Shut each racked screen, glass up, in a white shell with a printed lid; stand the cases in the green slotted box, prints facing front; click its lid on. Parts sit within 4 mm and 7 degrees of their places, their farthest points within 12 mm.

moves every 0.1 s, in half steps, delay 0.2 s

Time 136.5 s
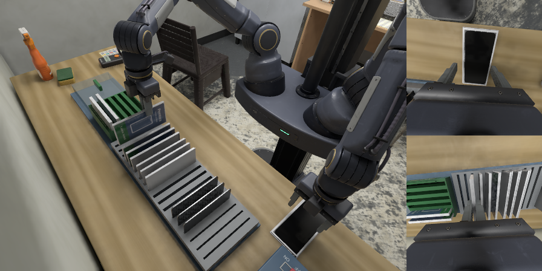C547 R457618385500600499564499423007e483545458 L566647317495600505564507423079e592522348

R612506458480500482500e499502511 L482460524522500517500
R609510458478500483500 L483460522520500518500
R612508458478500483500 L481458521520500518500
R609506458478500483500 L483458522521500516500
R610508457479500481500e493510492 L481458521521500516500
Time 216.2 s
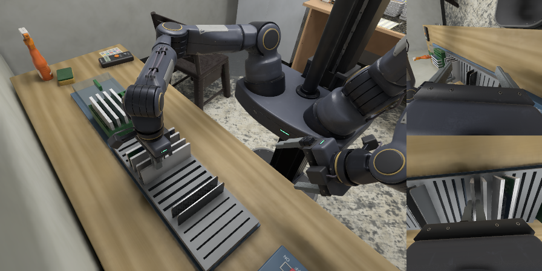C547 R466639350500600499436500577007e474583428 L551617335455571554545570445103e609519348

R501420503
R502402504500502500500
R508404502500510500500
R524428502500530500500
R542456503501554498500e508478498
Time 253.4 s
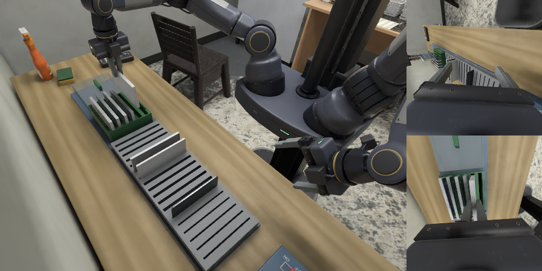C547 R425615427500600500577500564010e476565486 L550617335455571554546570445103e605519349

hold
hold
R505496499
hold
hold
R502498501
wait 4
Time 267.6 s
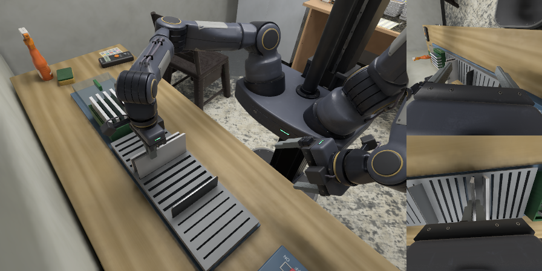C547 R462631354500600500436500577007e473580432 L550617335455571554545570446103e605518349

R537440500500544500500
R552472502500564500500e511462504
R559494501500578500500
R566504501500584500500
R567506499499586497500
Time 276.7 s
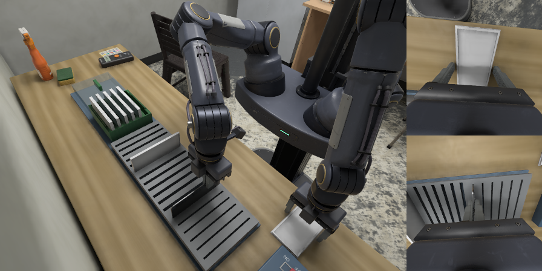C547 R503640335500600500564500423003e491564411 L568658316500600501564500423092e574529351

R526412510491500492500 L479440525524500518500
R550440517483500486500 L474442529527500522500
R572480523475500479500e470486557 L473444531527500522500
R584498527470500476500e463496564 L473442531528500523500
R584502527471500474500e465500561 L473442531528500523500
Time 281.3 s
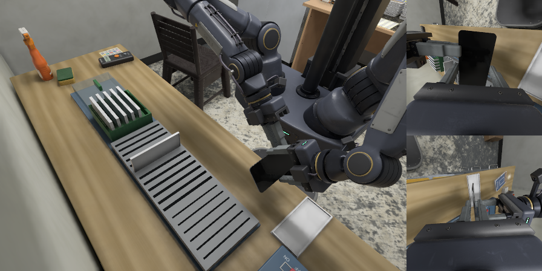C547 R551620352545571446546430446016e480552443 L547626341455571553546570445072e597520349

R430498522504438537500 L534546460470500476500
R424508517503426543500 L536548456469500473500
R424512512505426544500e496530463 L535546458471500474500
R420512512505424544500 L535546458470500476500
R421512510505426544500 L535544458470500476500
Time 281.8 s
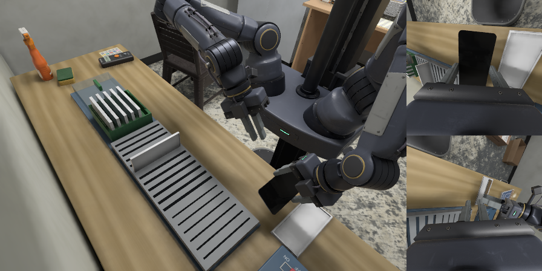C547 R535617357545583466579446471016e474564446 L554637331469588536556547432072e591521350

R416510510504424546500 L536544456468500475500
R413510508504422546500e511496465 L536544456469500473500
R413508508502422540500e508500474 L532538463473500478500
R414508506501420535500e503504486 L523528472479500484500
R415508504498418529500e499508495 L517516482485500489500
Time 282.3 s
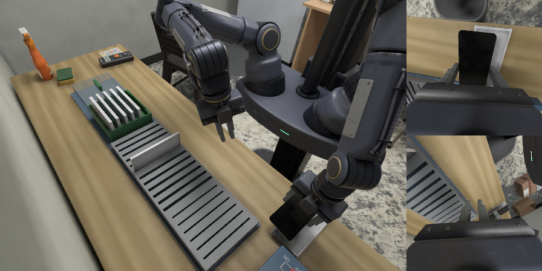C547 R513620359522597493593481532016e475566437 L563650319491599511563514424072e579525353

R413508503497416521500e495514501 L508506493
R411508502498414515500e492518507
R416506503500416509500e491522508
R418504502499414506500e490524506
R418506502499414502500e491524508
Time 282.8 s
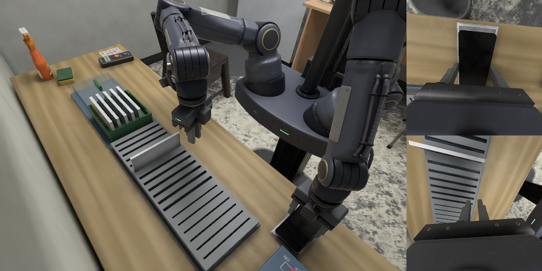C547 R491622360502600500549499587016e474568437 L567654315500600500564500423072e573528355

R417506504499410502500e492524507
R417506504499412502500e494522499
R422512504499416502500e495522497
R429518503500424500500e497522494
R446526502500440500500
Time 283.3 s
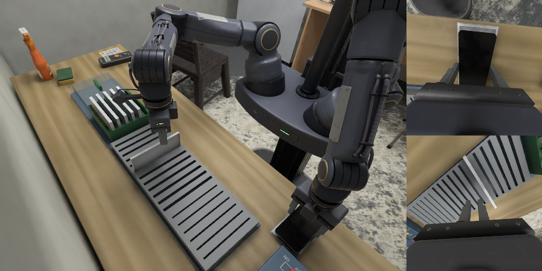C547 R469624360500600500474500597016e472574438 L567654315500600500564500423072e573528355

R472528500499466502500
R493522501499486502500
R499510502
hold
hold
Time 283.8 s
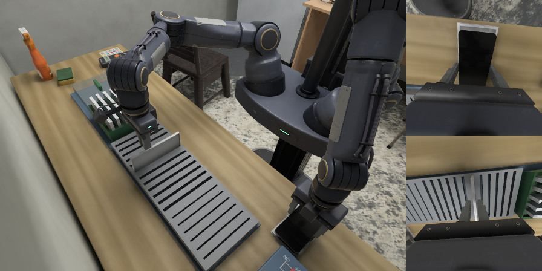C547 R457630361500600500436500577016e471579438 L567654315500600500564500423072e573528355

hold
R503510502 L506504506
R503520502 L509510508
R502528501 L508512507
R503528499 L505510503
R502524501 L503510502
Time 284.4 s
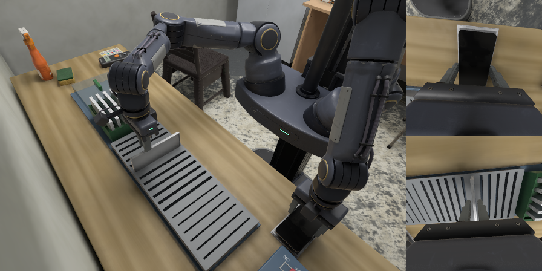C547 R457633361500600500436500577016e471580438 L568655316500600500564500423072e573528354

R502520501 L502508501
R502512501
R502506501e499510497 L502502501
Re499510497 L502500501
hold
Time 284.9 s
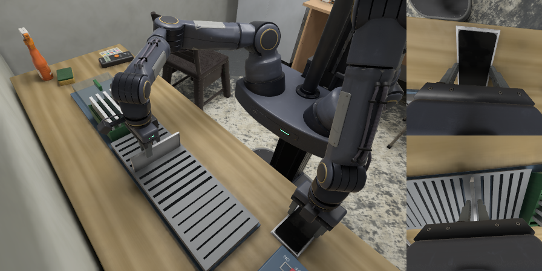C547 R457639361500600500436500577016e471583438 L568658316499600500564500423072e573529352

hold
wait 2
R502498501500500500484 L502500501500500500510
L502500501500500500507
hold
hold
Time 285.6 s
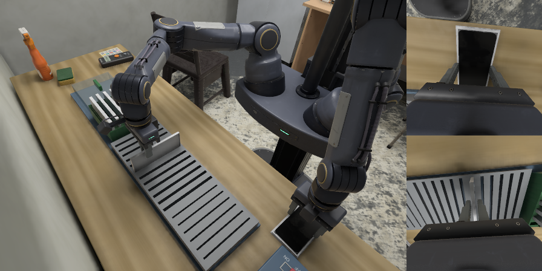C547 R457639361500600500436500577016e470584438 L568658316500600500564500423072e573530352

hold
hold
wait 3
R502486501 L502496501
R502470501 L502492501
R502442501 L502484501
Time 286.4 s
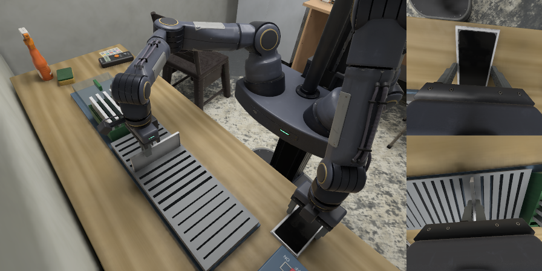C547 R457639361500600500436500577007e470584438 L568658316500600500564500423079e573530352

R502418501 L501478503500500500524
R504402500500504500500e512458491 L500468504502500501500e505486524
R509404500500510500500e514460487 L497462505505500503500e513484521
R528428500500530500500e511466493 L492460509509500508500e525480512
R548460497500554500500e512462500 L489462515512500511500
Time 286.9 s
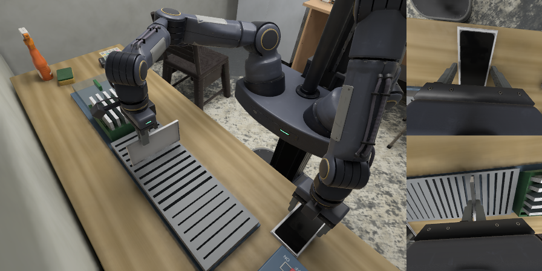C547 R457624361500600500437500577007e472576437 L568653316500600501564501423079e574527356

R562486496500574500500e511462504 L487466515514500512500
R569498496500584500500e510470503 L487468515515500513500
R572506495500586500500 L486470517515500513500
R570508494501584498500 L486470517515500513500
R571506497501586498500 L486470517516500512500
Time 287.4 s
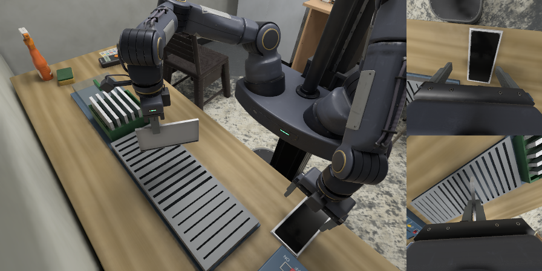C547 R469614360499600500481500598007e475566437 L565644319491599511563515424103e582522357

R569506496499586497500e509484492 L487468515516500512500
R574506496499588497500e509488489 L486468517515500513500
R573506493501586494500e510490487 L487468518515500513500
R575506494500586491500e510488487 L487468518515500513500
R575506494500586488500e510486490 L486468517515500513500
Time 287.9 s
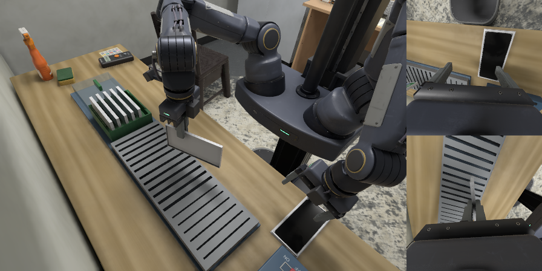C547 R487616358500600500554500584007e478561436 L561636323480595525561532427103e590520355

R572506495500584484500e507488495 L487468515514500512500
R575504494499584481500e506488497 L486468517514500512500
R574504491499584481500e506488501 L486468517515500513500
R572504490497582480500e506486506 L487468518515500513500
R574506491497584477500e507484508 L488468516516500512500
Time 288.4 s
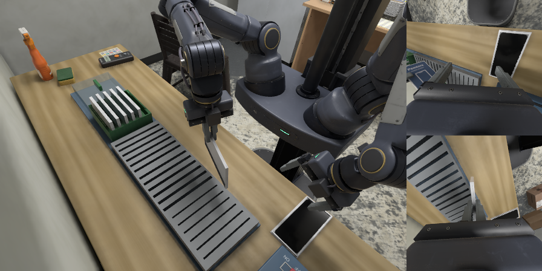C547 R506618356511599496597490524007e480557434 L557628327469588537556548432103e596518354

R573504493497582477500e508478509 L486468517516500512500
R574504491497584477500e515474506 L485470519515500513500
R571504488495580476500 L484472521514500512500
R576504488487566470500 L482482524514500512500
R576502488479546465500 L478494527511500509500
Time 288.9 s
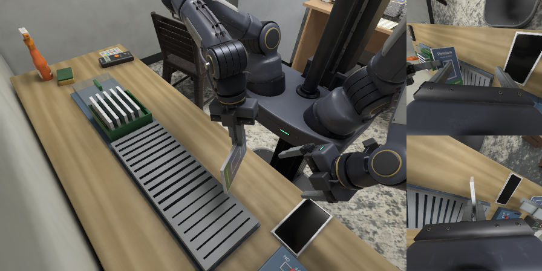C547 R524620353521596482585473455007e483552436 L553620331460578548550563440103e600518353

R571500488468524463500 L482506524506500506500
R562498487462508465500e474528525 L486510520
R551496492467502472500e473532519 L493510512
R538496494475500479500e481526510 L496506507500500500500
R521496496485500489500 L500502504
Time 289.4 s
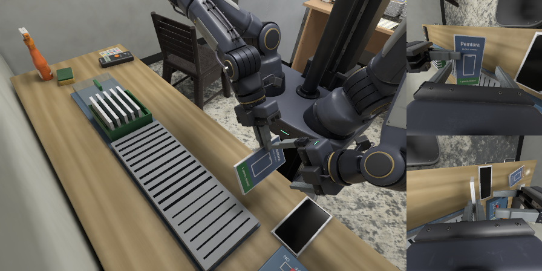C547 R543620350538581454552441438007e482550441 L549619337455571554545571446103e599519351

R507498499 L501500503
hold
hold
L493508508502500501500
L486516513502502501500
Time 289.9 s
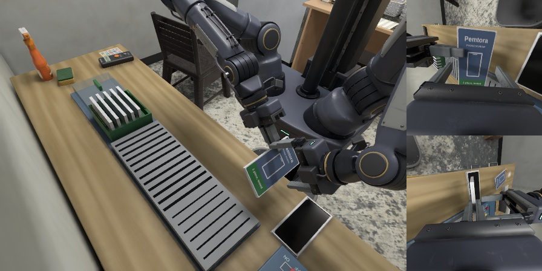C547 R548620349545571445545429445007e480553442 L548620337455571554545571446103e598519351

L486518517
L489514515
L494510510
L499506506500500500474
hold
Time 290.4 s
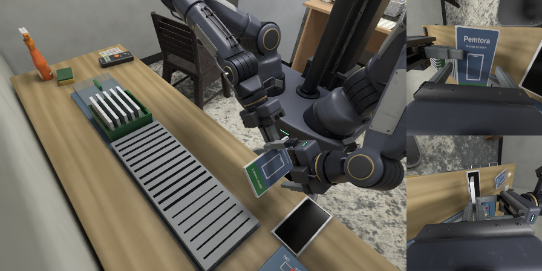C547 R548620349545571445545429445007e480553442 L545624340455570555544571446103e594521350

hold
hold
hold
L500498500
hold
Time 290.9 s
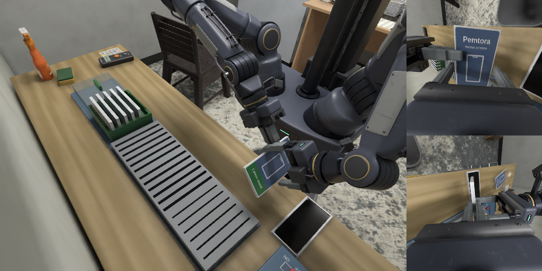C547 R548620349545571445545430445007e480553442 L545625341455570555544571446086e594521350

hold
R502500504500498500513
hold
hold
R501498503500500500500 L502498501499500502500
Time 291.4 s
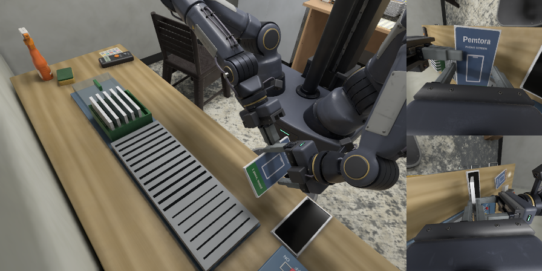C547 R548620349545571445545429446007e480553442 L545625341455570555545571446085e594521350

R502498501
hold
R501498503500500500505 L502500501
R496494507 L506508494498500499500
R493486512 L512518486496500495500
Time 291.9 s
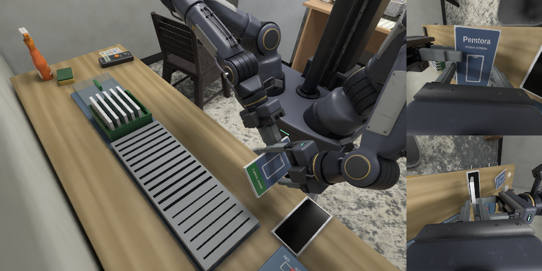C547 R548620349545571446545429446025e480553442 L545625341454570555544571446085e594521350

R486474520 L521532475486500488500e478506502
R481468526 L528542467476500482500e473502510
R483472525 L530546467472500477500
R488480516 L531548465468500475500
R496490507 L531546462468500475500
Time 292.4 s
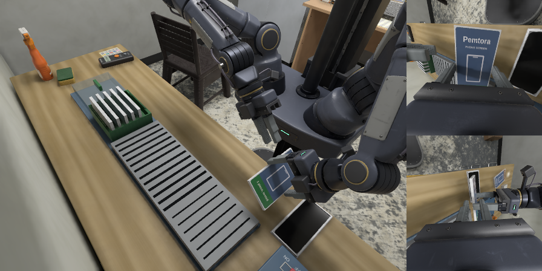C547 R545615353545571445545429445025e479553448 L549632334462580546550560438085e590522350

L531544462468500475500
L531542462470500476500
L531542462470500476500
L531542462469500473500
L530540464470498476500
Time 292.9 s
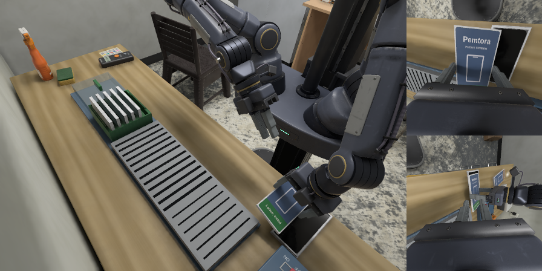C547 R543613354545571445545429445025e478553452 L557644325481596522561529426085e582523354

L526532471474500481500e446526522
L520524477481500485500
L511512488
hold
L503498499
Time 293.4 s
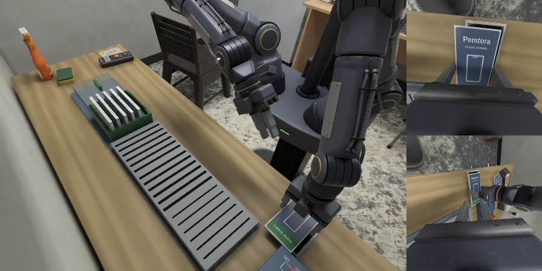C547 R543613354545571446545429445025e478553452 L563653317500600501564501423085e569529359

hold
L502500501498500499500
L508502502498500496500
L517504503497500494500
L521506500497500494500
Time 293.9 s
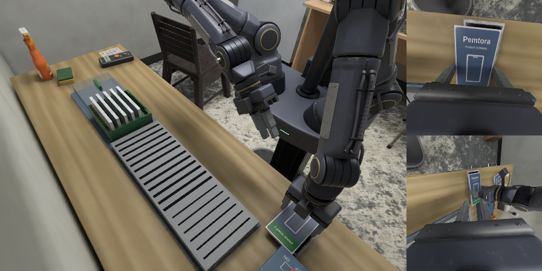C547 R544613354545571446545429445025e478553452 L563654316500600500564500423085e568529359

L519508499497500494500
L513510498
L507508499
L505504503
L506502506
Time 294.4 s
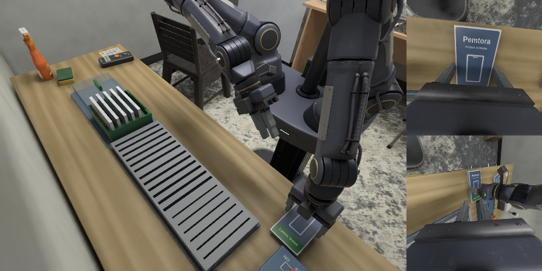C547 R543613354545571446545429445025e478553452 L567656316505600498564495423085e566531360

L504502505498500503500
L503502502497500505500
L504500500
L504500498
L504502498503500502500
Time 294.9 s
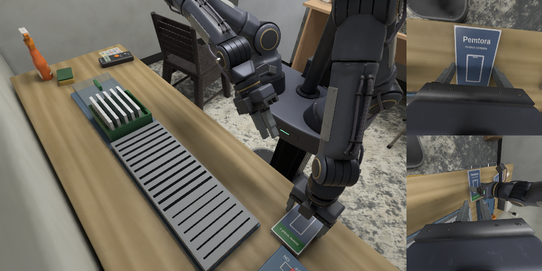C547 R544613354545571446545429445025e478553452 L568657317503600496564495423085e567530358

L504504498508500507500
L503504499
L502504501
hold
hold
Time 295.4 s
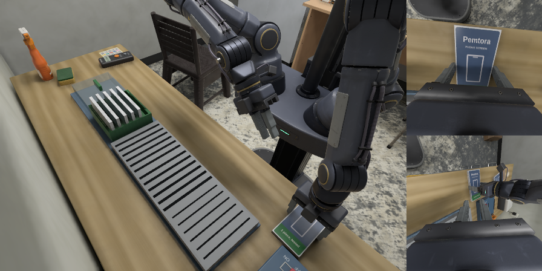C547 R544613354545571446545429445025e478553452 L569658316500600500564500423085e570530354

hold
L502506501
L502510501
hold
hold
L501496503
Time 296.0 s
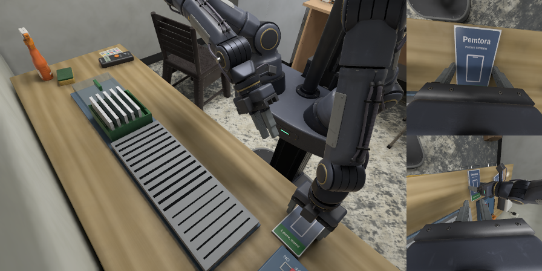C547 R544613354545571445545429446025e478553451 L569658316501600499564499423085e569531354

L498482503502500504500
L491460511509500508500
L482446524517500514500
L472446533525500521500e547472502
L468454537528500523500e547480490
L467460539530500524500e543486481
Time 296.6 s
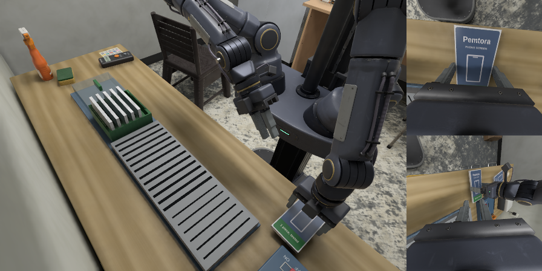C547 R544613354545571446545429445025e478553452 L566652318495600506564508423085e575526356

L464458539532500525500
L466458540531500527500
L466456540531500527500
L467454539531500527500
L464454539532500525500
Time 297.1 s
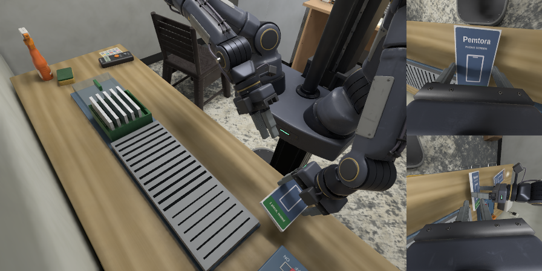C547 R544613354545571445545429445025e478553452 L557641328474591531558541430085e587522352

L463452541528500523500
L464448544523500520500
L473456535514500512500
L482470524507500504500
L490484513
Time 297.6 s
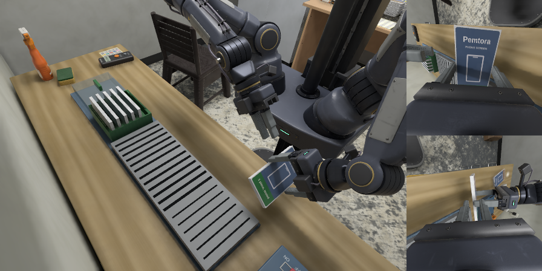C547 R544613354545571446545429445025e478553452 L548628338456573552547568444085e594521348

hold
hold
hold
R507508495
R513520489
R517526482
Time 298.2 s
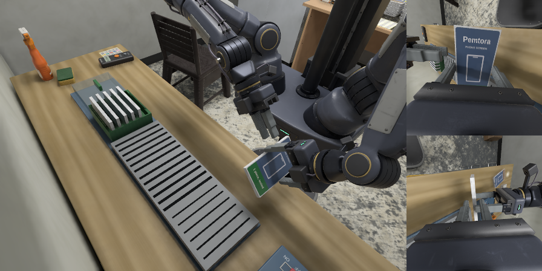C547 R544613354545571446545429445025e478553452 L545625341455571555545571446085e595520350

R517524482
R515520486
R510514490e501508478
R507508492
R504504498500500500482
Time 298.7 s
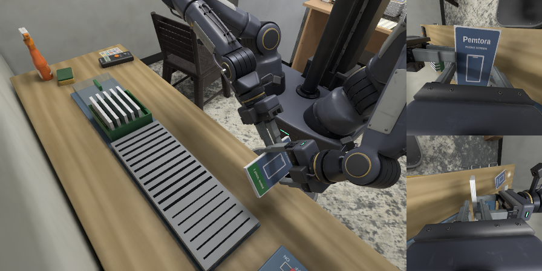C547 R547619350545571446545429445025e480553444 L545625341455571554546570446085e595520350

hold
hold
hold
hold
hold
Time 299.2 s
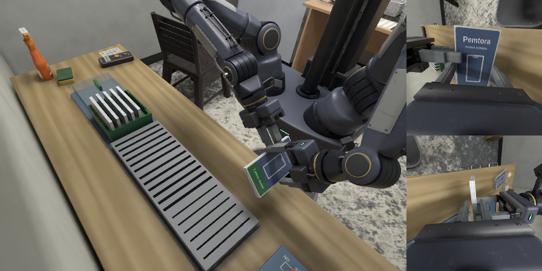C547 R548620349545571446545429445025e480554442 L545625341455571554546571446085e595520350

hold
hold
L502498501499500502518
hold
hold
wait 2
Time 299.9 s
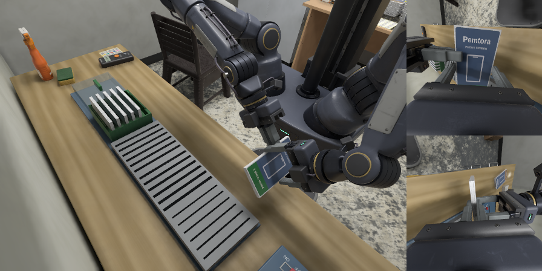C547 R548620349545571445545429446010e480553442 L545625341455571554545571445085e595520350

L501498503
R501498503 L502496501e493502505
R495506509 L505492499
R486512517499496502500 L510484490
R462510534501488507500 L518472480
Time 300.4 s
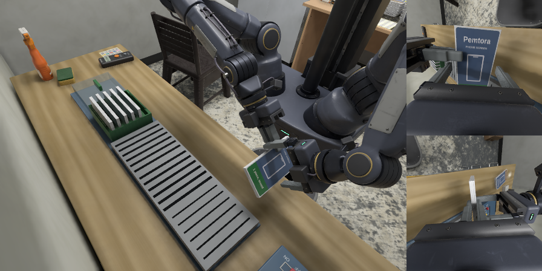C547 R548620349545571446545430445010e480554442 L546624341455571554545571445103e595520350

R443502548502478513500 L524464474
R428496558502472517500 L522468478
R421492561501468519500e473548572 L515476486
R419490562501466519500e480542567 L508488493
R416490563503466520500e489530560
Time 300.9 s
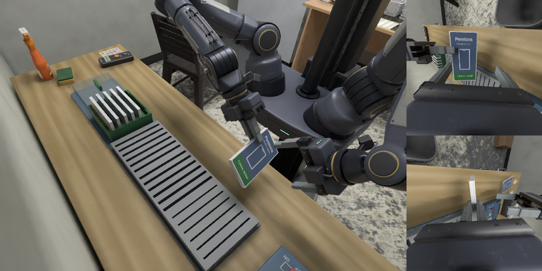C547 R535622359546576454560435453010e474561453 L550617335455571554545571445103e600518351

R419490562503466520500e495518553
R420488560503466520500e499512546
R417488561503466520500e501510542
R417490561503466520500
R414490562503466520500
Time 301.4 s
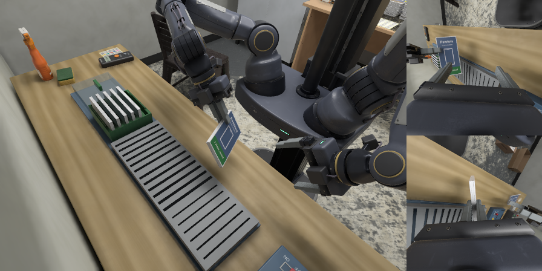C547 R513619375544584469581448474010e471568469 L551617335455571554545571445103e601518352

R414488562502466522500
R414488562502466522500e506498529 L502498501
R415488560503466520500e506500526
R415488560503466520500e505502524
R416488558502468522500e508496523
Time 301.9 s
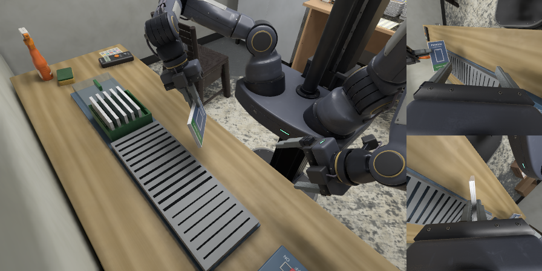C547 R491617391536592482593463500010e473568479 L551617335455571554545571445103e601518352

R414488562502468522500e508496523
R415488560503466520500e507496520
R416488558503466520500e507494516
R414488559503466520500
R413488561503468520500e517474519
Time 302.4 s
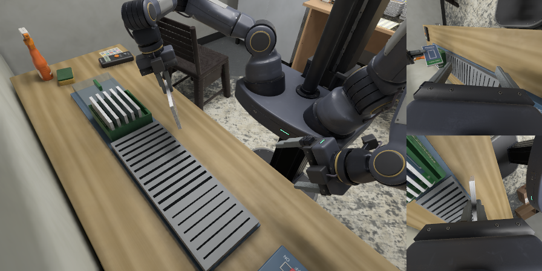C547 R469614406524597493594479528010e475568485 L551616335455571554545571445103e601518352

R410488561502468522500
R410492561502468522500
R410500561502470517500
R415508557501476514500e499514513
R424512553502480513500e498520512
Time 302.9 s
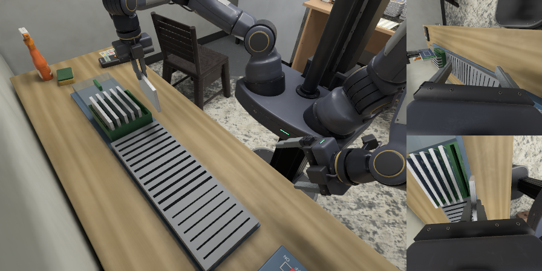C547 R446612421508600499584494553010e478564490 L551616335455571554545571445103e601518352

R446510538501488510500
R467504522501492505500
R485500510
hold
hold
